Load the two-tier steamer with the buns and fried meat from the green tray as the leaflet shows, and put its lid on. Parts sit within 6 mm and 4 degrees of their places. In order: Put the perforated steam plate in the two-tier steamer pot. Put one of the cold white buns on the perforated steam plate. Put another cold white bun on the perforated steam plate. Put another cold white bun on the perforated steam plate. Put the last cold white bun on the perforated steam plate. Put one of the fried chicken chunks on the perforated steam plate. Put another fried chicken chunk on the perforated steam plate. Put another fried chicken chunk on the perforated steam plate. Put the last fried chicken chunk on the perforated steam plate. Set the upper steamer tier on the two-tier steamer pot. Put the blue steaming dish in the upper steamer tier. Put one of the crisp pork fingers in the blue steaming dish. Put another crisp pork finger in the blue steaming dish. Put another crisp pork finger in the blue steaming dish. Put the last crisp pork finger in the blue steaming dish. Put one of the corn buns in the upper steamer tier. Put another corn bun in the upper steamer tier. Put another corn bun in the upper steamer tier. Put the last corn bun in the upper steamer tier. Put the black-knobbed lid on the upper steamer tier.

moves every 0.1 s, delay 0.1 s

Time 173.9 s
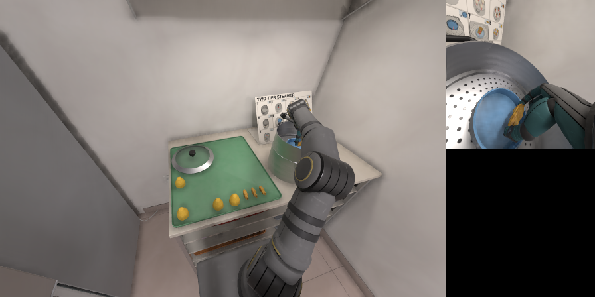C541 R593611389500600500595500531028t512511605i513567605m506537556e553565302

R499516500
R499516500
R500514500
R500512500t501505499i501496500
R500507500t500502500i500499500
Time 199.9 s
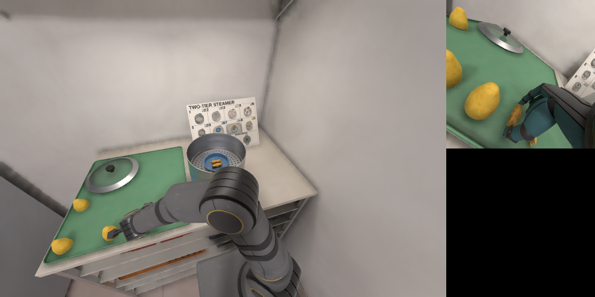C541 R427651318485599497484500599030t512510605i513568606m506537560e503558284

Ri501495499m500500497
hold
Rm500500498
hold
R501498500
R501490500
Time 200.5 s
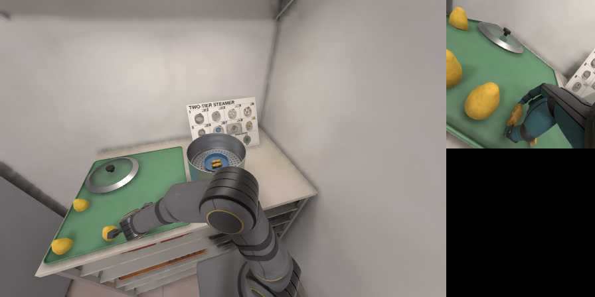C541 R427651318485599497484500599029t512511604i513568605m506537556e503558284

R501479501
R502465503500501501500
R505454505500503500500
R513447510500507500500
R520445516500512500500
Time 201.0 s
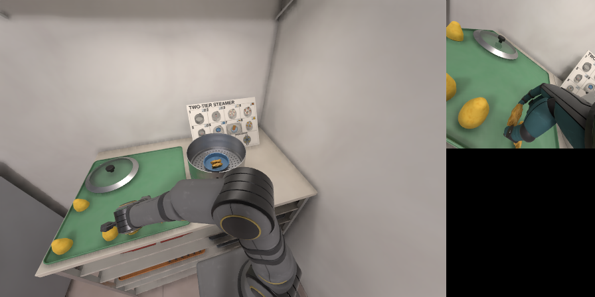C541 R428638319485599498486500599029t512511604i513568605m506537556e508555281

R527447522500517500500
R531450526500520500500
R533452528500522500500
R535452529500522500500
R535452529500522499500t501505500
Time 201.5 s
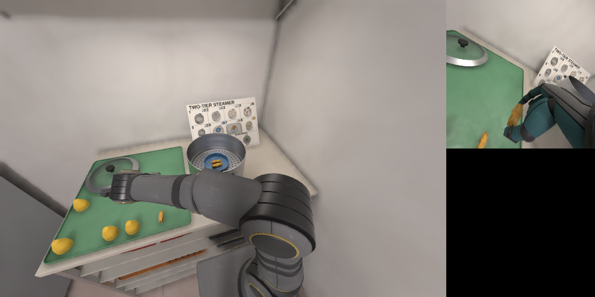C541 R440615329484599502513500599029t512511604i513568605m506537556e518551274

R535453529500522499500
R534455529500523499500
R534458529500523500500
R534468529500522500500
R535480529500522500500
